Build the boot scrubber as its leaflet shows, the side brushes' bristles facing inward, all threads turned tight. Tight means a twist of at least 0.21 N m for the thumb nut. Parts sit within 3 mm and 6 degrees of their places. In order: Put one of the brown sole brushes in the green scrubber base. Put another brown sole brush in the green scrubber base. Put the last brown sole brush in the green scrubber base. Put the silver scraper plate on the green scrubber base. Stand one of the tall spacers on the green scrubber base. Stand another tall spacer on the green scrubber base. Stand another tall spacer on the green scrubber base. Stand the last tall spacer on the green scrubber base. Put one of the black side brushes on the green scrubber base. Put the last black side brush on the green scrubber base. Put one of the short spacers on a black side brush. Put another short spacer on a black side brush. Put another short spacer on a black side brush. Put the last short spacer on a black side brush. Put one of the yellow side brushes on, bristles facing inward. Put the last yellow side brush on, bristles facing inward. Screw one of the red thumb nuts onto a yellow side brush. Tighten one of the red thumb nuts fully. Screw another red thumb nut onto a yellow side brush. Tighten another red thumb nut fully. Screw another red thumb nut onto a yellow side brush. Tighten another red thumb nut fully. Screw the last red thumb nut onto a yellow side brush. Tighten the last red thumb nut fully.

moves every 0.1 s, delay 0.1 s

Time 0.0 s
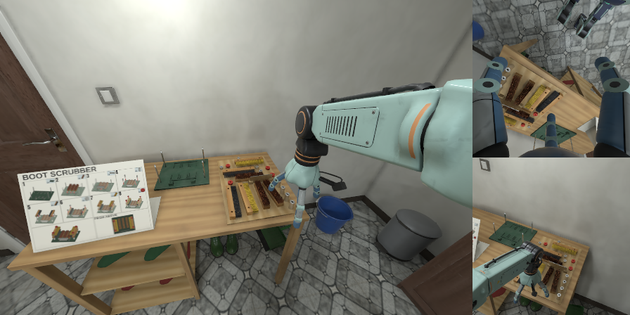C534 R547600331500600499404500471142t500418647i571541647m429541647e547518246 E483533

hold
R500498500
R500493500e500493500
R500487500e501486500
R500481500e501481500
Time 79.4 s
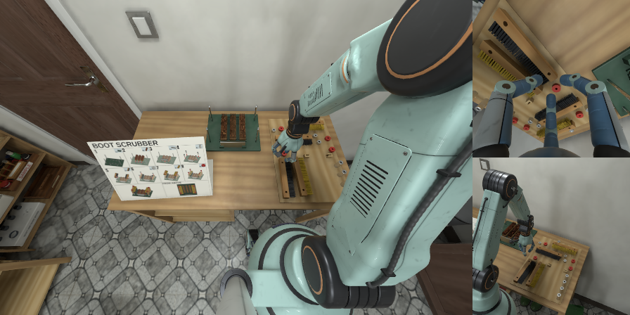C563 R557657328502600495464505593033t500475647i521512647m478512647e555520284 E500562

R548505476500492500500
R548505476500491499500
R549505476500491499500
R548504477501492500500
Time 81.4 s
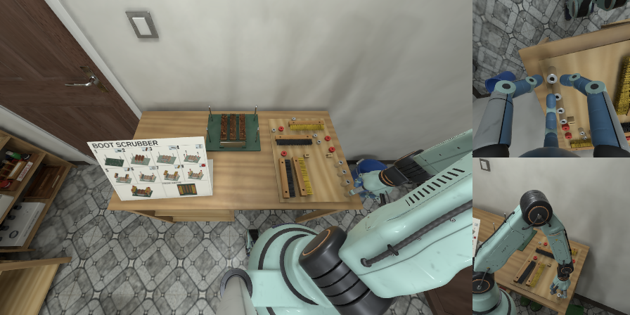C563 R630669292500600500426500567033t500475647i521512647m478512647e597527274 E500562

R500513500
R500512500
R500511500
R500507500
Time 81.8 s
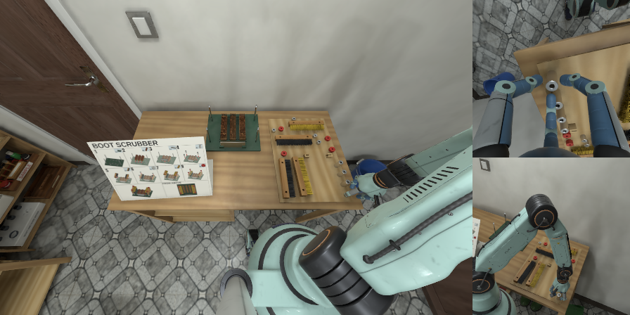C563 R630675292500600500426500567033t500475647i521512647m478512647e601531277 E500562

R500502500
hold
Rt500506500i496498500m504498500
hold
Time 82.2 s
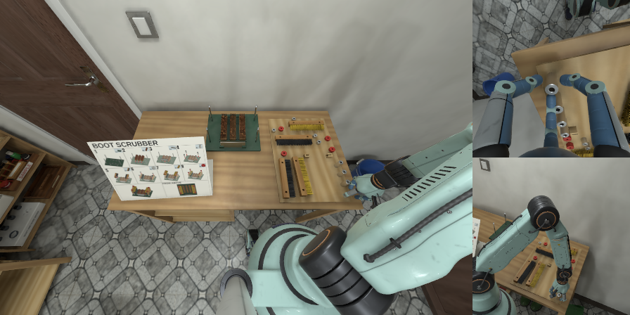C563 R629677292500600500426500567033t500476647i521512647m478512647e602532277 E500562

Rt500506500i496497500m505498500
Rt500506500i495497500m505498500
Rt500506500m504497500
Rt500506500i495498500m504497500
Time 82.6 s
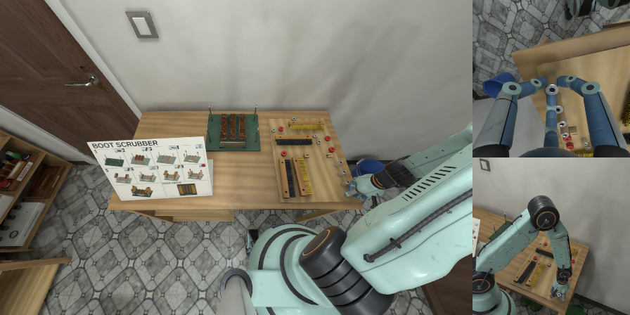C563 R629677292500600500426500567020t500484647i516509647m484510647e602532277 E500562

Rt500502499i497499499m502498499
Rt500505497i493496496m507496496
Rt500507496i491494495m509495495
hold
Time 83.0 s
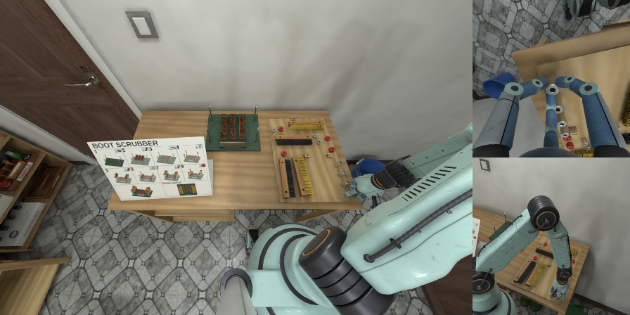C563 R629677292500600500426500567017t500485647i515509647m485509647e602532277 E500562

Ri492495496
hold
hold
R500487500
R499474501
